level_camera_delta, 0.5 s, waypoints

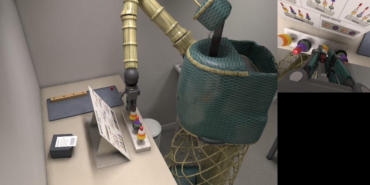R -33 1007 1150, -1 100 0, -28 0 96, 18. Base. Camera 2058, 1 61 79, 100 -1 0

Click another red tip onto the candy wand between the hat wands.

R499516501500500500482 B500500500
